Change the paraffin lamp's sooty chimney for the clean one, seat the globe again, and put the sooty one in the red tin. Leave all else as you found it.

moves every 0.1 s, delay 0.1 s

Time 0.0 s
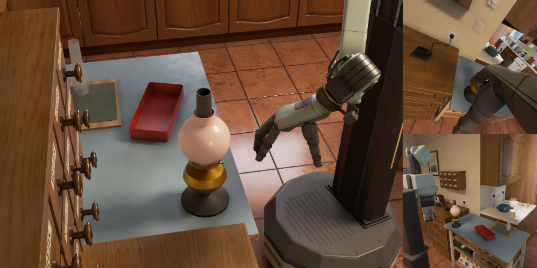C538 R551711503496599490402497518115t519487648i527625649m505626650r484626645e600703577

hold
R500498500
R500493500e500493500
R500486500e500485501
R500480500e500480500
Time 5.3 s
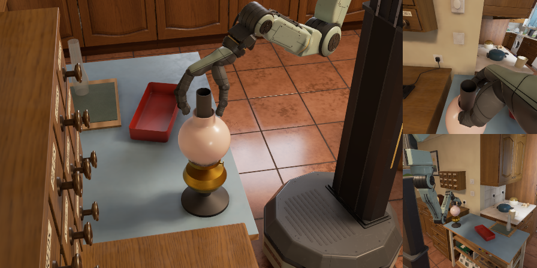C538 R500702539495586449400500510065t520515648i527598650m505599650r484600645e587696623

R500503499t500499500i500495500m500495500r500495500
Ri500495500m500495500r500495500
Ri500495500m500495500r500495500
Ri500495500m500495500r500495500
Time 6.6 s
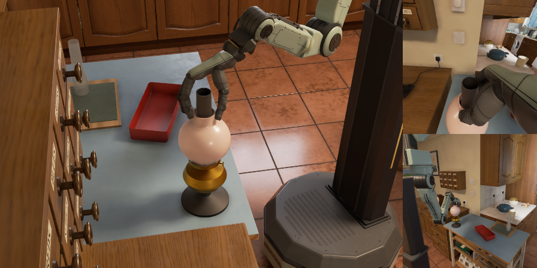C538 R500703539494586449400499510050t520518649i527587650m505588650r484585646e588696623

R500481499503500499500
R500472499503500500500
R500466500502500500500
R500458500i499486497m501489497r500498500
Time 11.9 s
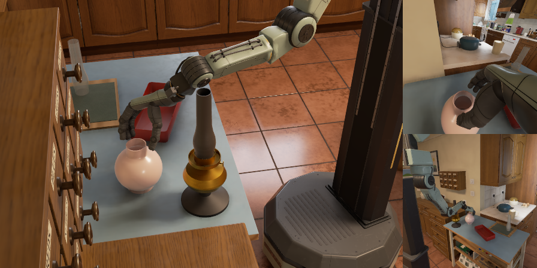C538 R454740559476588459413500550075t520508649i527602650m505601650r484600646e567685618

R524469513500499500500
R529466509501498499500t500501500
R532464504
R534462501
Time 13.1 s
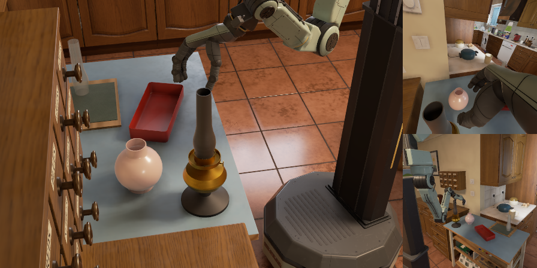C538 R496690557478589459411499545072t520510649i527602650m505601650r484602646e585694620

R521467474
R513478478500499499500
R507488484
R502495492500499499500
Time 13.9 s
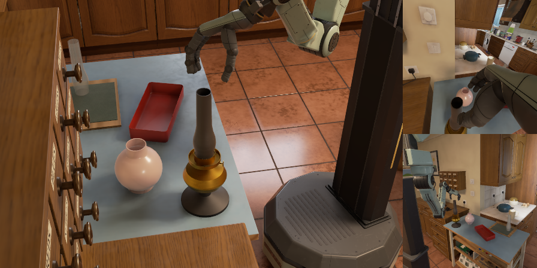C538 R504677547480589459410500543072t520510649i527602650m505601650r484602646e583688608

R498518493t500505500i500496500m500495500r500495500
R496528491i500496500m500495500
R495533489t500504500i500495500m500495500r500495500
R495535488t500504500i500495500m500495500r500495500
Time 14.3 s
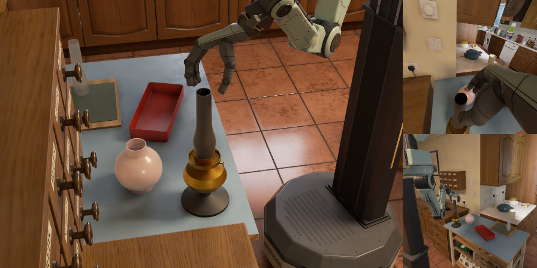C538 R502686543481589459410500543063t520515649i527598650m505596650r484597646e584690610

R495534489t500504500i500495500m500494500r500495500
R496525492t500504500i500495500m500494500r500494500
R497516495t500504500i500494500m500494500r500494500
R499508498t499504500i500494500m500494500r500494500
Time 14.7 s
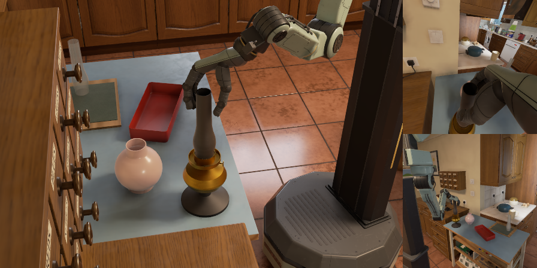C538 R500699539481589459410500543052t520519649i527591650m505589650r484590646e587691612

Rt499504500i500494500m500494500r500494500
Rt500505500i500494500m500494500r500494500
Rt500505500i500494500m500494500r500494500
Rt500505500i500494500m500494500r500494500
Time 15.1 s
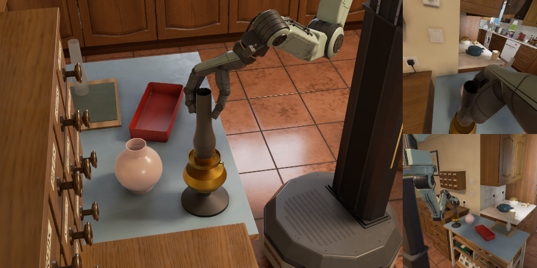C538 R500701539480589459410500543038t519525649i527583650m505581650r484582646e587692613

Rt500501500i500494500m500499500r500494500
Ri500497499m500500499r500494500
Rt500506499m500497499
Rt501511498i500497499m500496499
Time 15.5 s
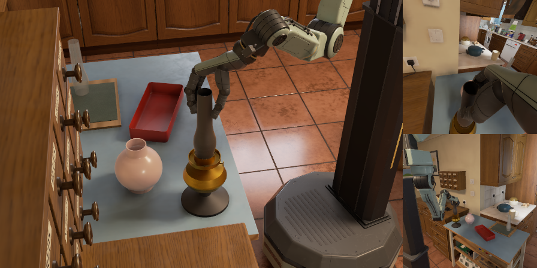C538 R500700539480589459410500543035t519525649i527579650m505580650r484574646e587692613

hold
Ri500496499
Rt500508499i500495499
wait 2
R500491500501500500500
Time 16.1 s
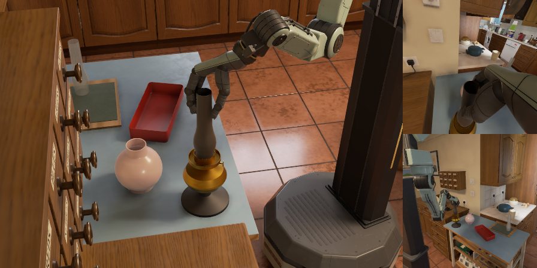C538 R500701539480589459410500543033t520527649i527579650m505579650r484573646e587692613

R499482500501500499500
R499477500501501499500
R499476503
R495481514501501500500t501510498m501495498
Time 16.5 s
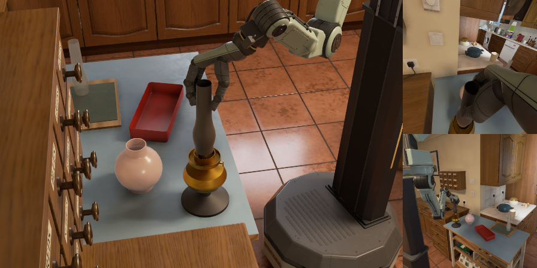C538 R500693539481590460410500544033t520527649i527579650m505579650r484573646e585690610

R490488526t501511498i500495499
R488500537500502499500
R487511544500503500500t500511498i499494498
R489520544500503500500
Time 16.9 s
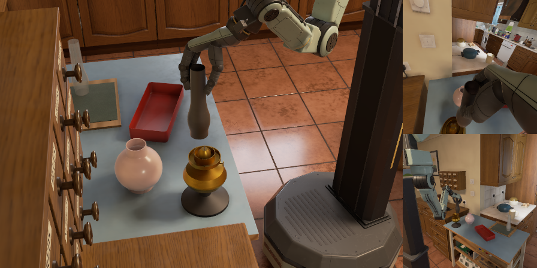C538 R496690552480590461411500546033t520527649i528579650m505579650r484573646e583690613

R492525542500504500500
R494528540500504500500
R495532538500503500500
R495534536500503500500
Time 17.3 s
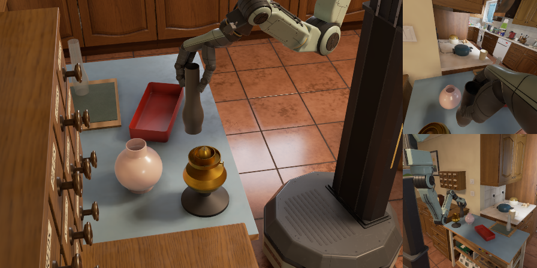C538 R492702570478590462414501551033t520527649i527579650m505579650r484573646e587697626

R496536535501504501500
R497538532501504501500
R498540529500503500500
R499541526500503500500
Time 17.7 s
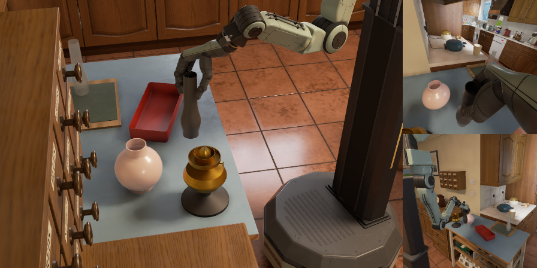C538 R490719585476590464416500555033t520527649i527579650m505579650r484573646e596701637

R500541523500503501500
R500536516500503500500
R500529508500502500500
R500520504
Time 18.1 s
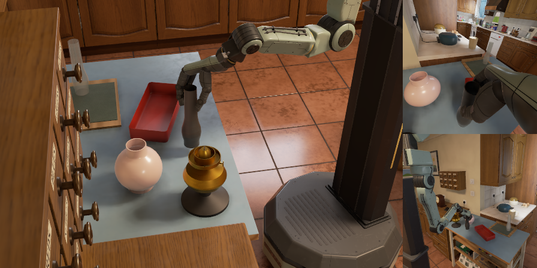C538 R489736594475590464418501558033t519527649i527579650m505579650r484573646e603703643

R501514501501501500500
R501509500
R500508500
R500505500
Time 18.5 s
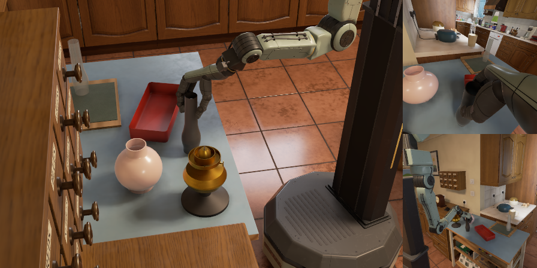C538 R490742595475590465419500559033t519527649i527579650m505579650r484573646e604703644

hold
R501501500500500500500
hold
R500501500t501508499i500496500m500496499
Rt500503500i500499500m500499500
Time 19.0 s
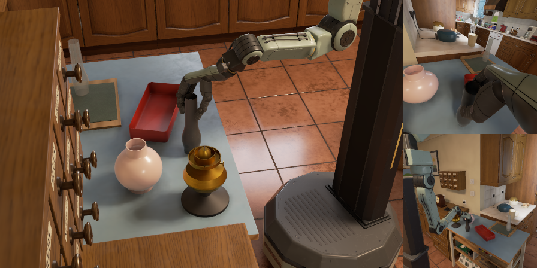C538 R490743595475590465419500559033t520527649i527579650m505579650r484573646e604703644

R500500500t499500500i500500499m500501500
R500500500t500499500i500501500r500501500
Ri500501500m500501500r500502500
Rt500499500i500501500m500501500r500502500
Rt500497500i500503500m500503500r500504500
Rt500494500i500508500m500508500r500508500
Rt500493500i500511500m500511500r500514500
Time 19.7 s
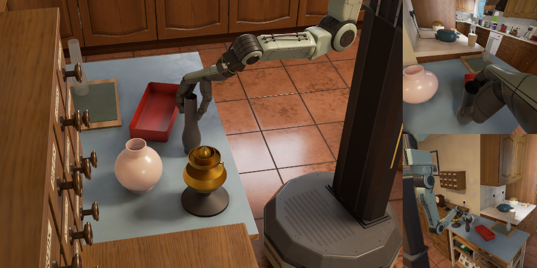C538 R490743595475590465419500559039t520524649i527582650m505582650r484576646e604703644

R502495503t500492500i500511500m500512500r500515500
R505489507t500491500i500511500m500511500r500513500
R509481512t500490499i500510500m500510499r500514499
R513475517t500494500i500507500
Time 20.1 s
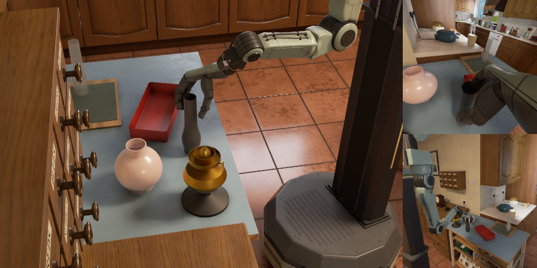C538 R491740596475590465419500559063t520515649i527596650m505597650r484593646e605703645

R512473516t500498500m500503500
R507474510r500502500
R503478504
R499482500
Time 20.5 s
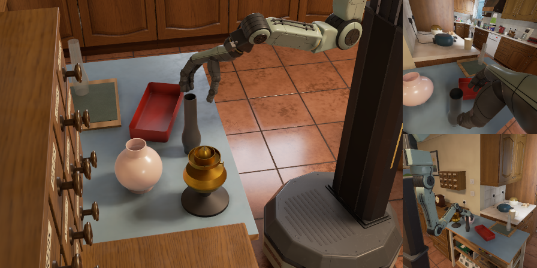C538 R495729602474590465419500559075t520509649i527602650m505603650r484603645e609704648

R498489499
R499495499
hold
hold
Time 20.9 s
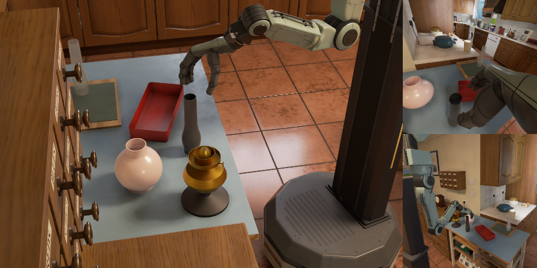C538 R495723602475590465419500559074t520509649i527602650m505603650r484603645e607704647

hold
B500500498
B500500492
B500500483
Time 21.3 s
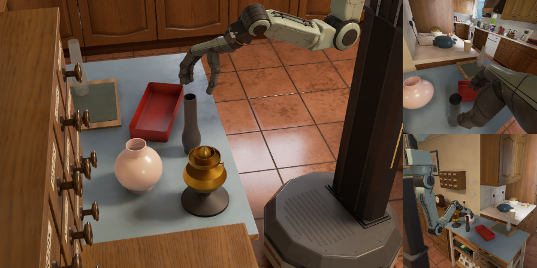C538 R495723603475590465419500559074t520509649i527602650m505603650r484603645e607704647

B500500474
R500500502 B500500467
B500500460
B500500453
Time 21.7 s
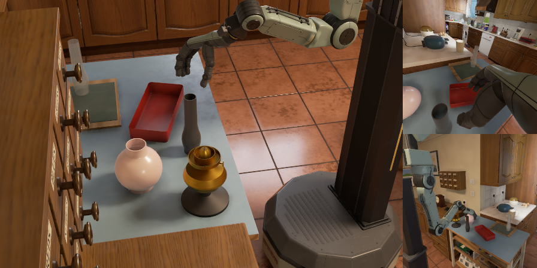C538 R490723615472590468425500566074t520509649i527602650m505603650r484603645e606704649

B500500448
B500500444
B500500440
R500500501 B500500437
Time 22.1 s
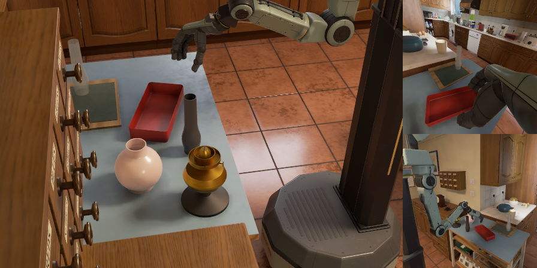C538 R485723640467590473437500577074t520509649i527602650m505603650r484603645e605704653

B500500436
B500500435
B500500436
B500500437
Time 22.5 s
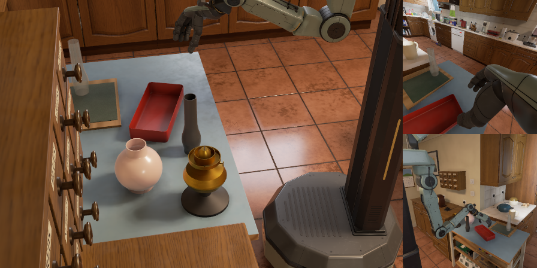C538 R484723671462590480453500588074t520509649i527602650m505603650r484603645e604704660

B500500440
B500500444
B500500449
R500500499 B500500455
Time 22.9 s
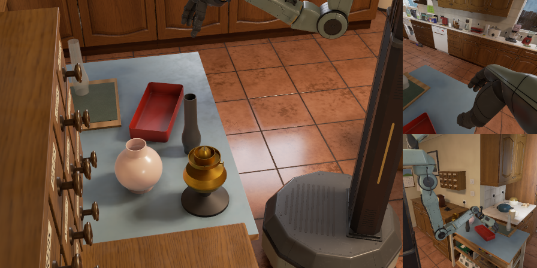C538 R488723698459590487470500595074t520509649i527602650m505603650r484603645e605704665

B500500461
B500500468
B500500475
B500500483
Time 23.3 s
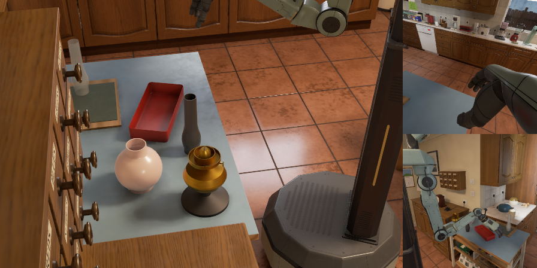C538 R494723714458590492481500598074t520509649i527602650m505603650r484603645e606704669

R499500499 B500500492
B504500498
B515500500
B528500501
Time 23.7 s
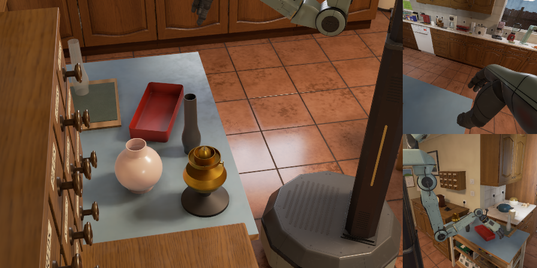C538 R494723718457590493484500599074t520509649i527602650m505603650r484603645e605704670

B539500501
B546500501
B549500500
B547500500
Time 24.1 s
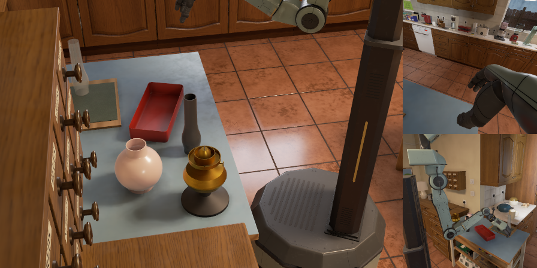C538 R476724724457590493483500599074t520509649i527602650m505603650r484603645e590704676

B540500500
B529500500
B516500500
hold
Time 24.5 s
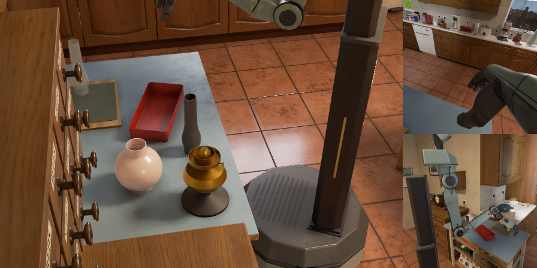C538 R461724729458590493483500599074t520509649i527602650m505603650r484603645e573704681

hold
hold
hold
hold
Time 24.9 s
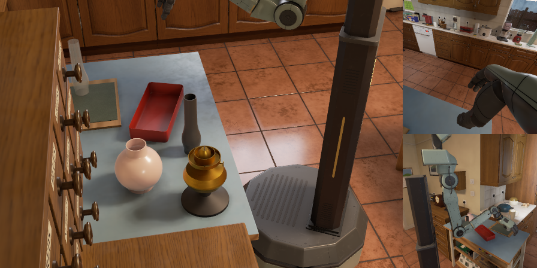C538 R462723729457590493483500599074t520509649i527602650m505603650r484603645e572704682

R491499495500499500500t500501500i500499500m500499500r500499500
R484496489500497500500t500503500i500498500
R475495482500496500500t500507500i500496500m500498500
R467495476500495500500t500501500i500499500m500499500r500499500
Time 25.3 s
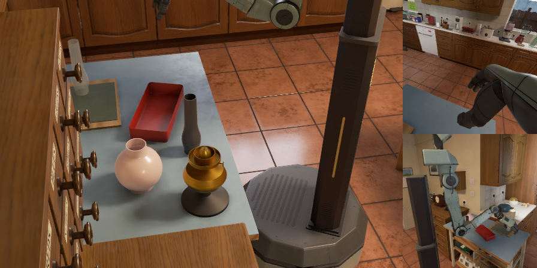C538 R456722726458590492481500598071t520511649i527601650m505602650r484603645e569703682

R462496474500494500500i500501500
R460497474499494501500
R460496473499494501500
R461495473500493501500t500499500
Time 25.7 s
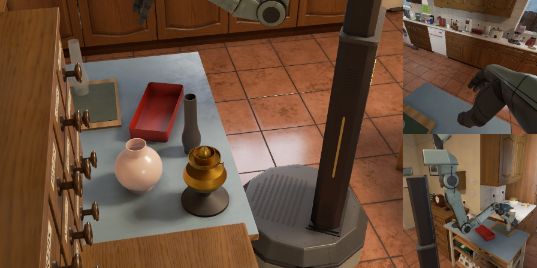C538 R439721714458590488472500596070t520512649i527601650m505601650r484602645e557701682

R461496473500493501500
R460496472499494501500
R460496473499494501500
R460496473500493500500
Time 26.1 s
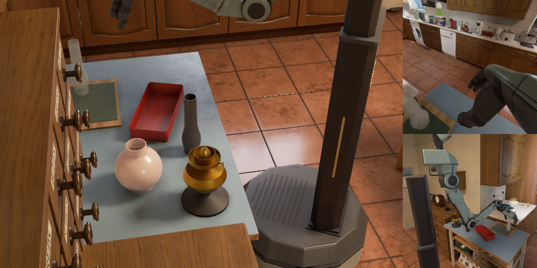C538 R421719701459590483463500593071t519511649i527601650m505601650r484602645e543696681

R460496473500493500500
R461495473500494501500
R463496474499495501500
R467496477499495501500
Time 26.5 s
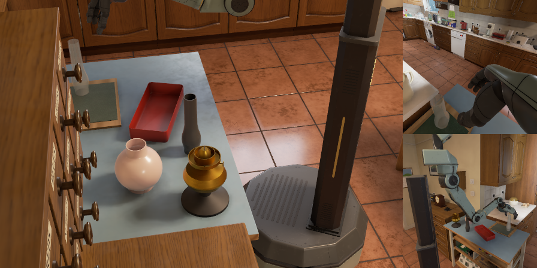C538 R404718688461590479454500589071t519511649i527601650m505601650r484602645e529689678

R475496482500496501500
R484498489500497501500
R492499496
hold
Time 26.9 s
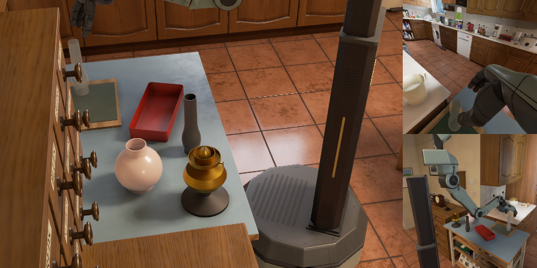C538 R394717681462590477449501586071t519511649i527601650m505601650r484602645e519682675

R500499500
hold
R500501500t500501500i500498500m500498500r500498500
R498508497t500504500i500495500m500495500r500495500
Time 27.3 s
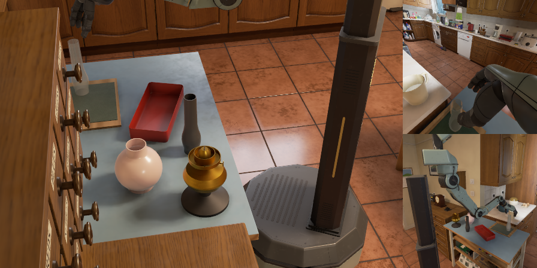C538 R393716681461589477449500586071t519511649i527601650m505601650r484602645e519682675

R496517494m500495500r500495500
R494527492t500504500i500495500m500495500r500495500
R492533491500500501500t500504500i500495500m500495500r500495500
R491535492t500504500i500495500m500494500r500495500
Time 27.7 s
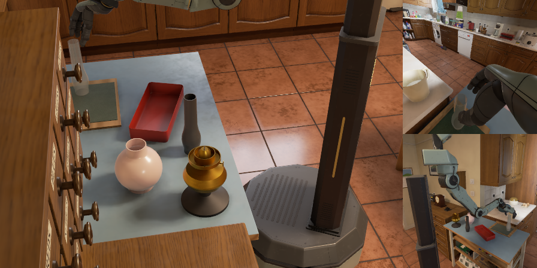C538 R391726679462589477449501586060t520516649i527595650m505595650r484596645e518681674

R491533493t500504500i500495500m500494500r500495500
R493525495t500504500i500495500m500494500r500495500
R495516497t500504500i500495500m500494500r500495500
R498508499t500505500i500495500m500494500r500495500
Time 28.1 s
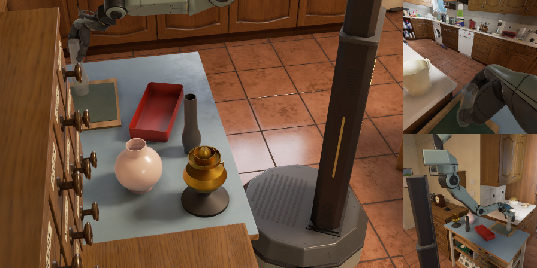C538 R388739676461589477449500586048t520520649i527588650m505587650r484589645e514678673

Rt500505500i500495500m500494500r500495500
Rt500505500i500495500m500494500r500495500
Rt500505500i500495500m500494500r500495500
R500500500t500501500i500495500m500499500r500495500
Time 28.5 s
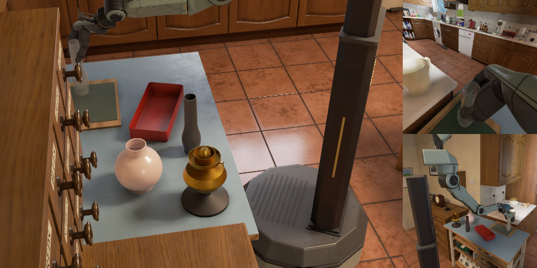C538 R387740675461589477449500586036t520526649i527582650m505580651r484583645e513677672

Ri500495500m500500499r500495500
Rt499503499i500499500m500498499r500495500
Rt500508499i500498499m500496499r500494500
Rt501512498i500496499m500495499r500496500
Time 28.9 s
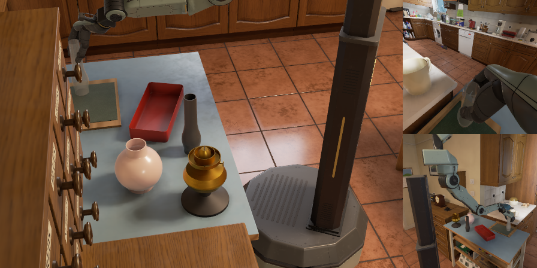C538 R387740675461589477449500586035t520526649i527579650m505580650r484576645e513677672

Rt501514497i500494498m500494498
hold
hold
R500492499501500499500
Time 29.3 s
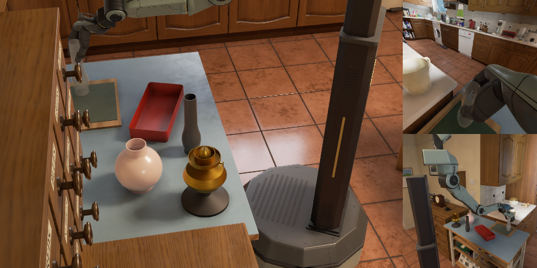C538 R387740675461589477449500586032t520528649i527579650m505580650r484573645e513677672

R501484497501500497500
R508481489501499498500
R517482480501497499500
R525483471500496500500
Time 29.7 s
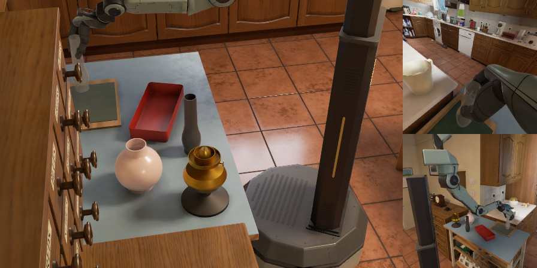C538 R390734672464590478448500585032t520528648i527579650m505580650r484573645e514678671

R529482465500496500500
R531483462500496499500
R531482461499496500500
R531483461499496500500
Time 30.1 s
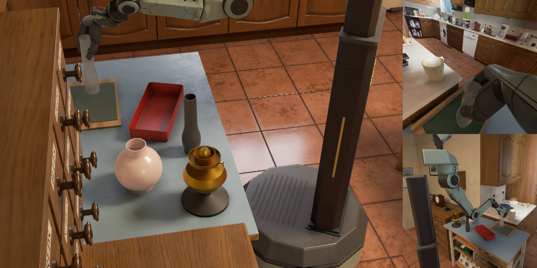C538 R403726657465590476443500582032t520528648i527578650m505580650r484573645e526686667

R532484461500495499500
R532484461500495499500
R531484461500496500500
R531484461500496500500
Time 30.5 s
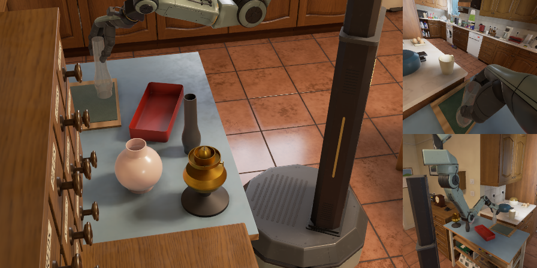C538 R417718639466590474438500579032t520528648i527579650m505580650r484573645e535691662

R532485461499495499500
R531485461499495499500
R531485461500495499500
R532484461500496499500
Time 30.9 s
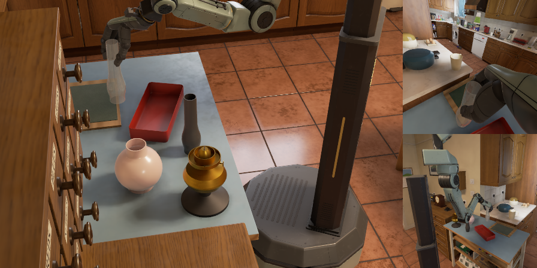C538 R431712622468590471433500574032t520528648i527578650m505580650r484573645e542694658

R532485460499496500500
R531485460499495500500
R531485461500495499500
R531486461500496499500
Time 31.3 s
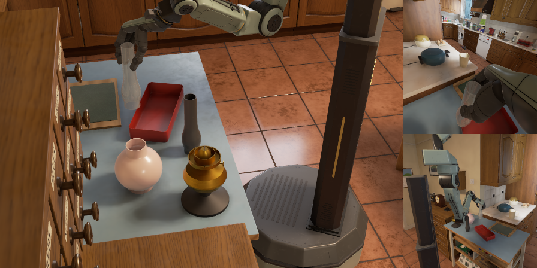C538 R446705605470590469428500570032t520528648i527578650m505580650r484573645e547694652

R532486460500496500500
R532486459500495500500
R532486459499495499500
R531486460499496499500
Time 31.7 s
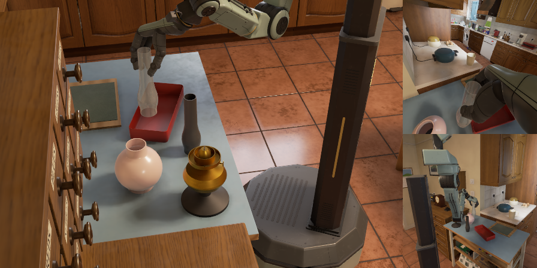C538 R460699587472590468424500565032t520528648i527578650m505580650r484573645e551693645

R531487460500496500500
R531488460500495500500
R532488460500495499500
R532488460500496499500
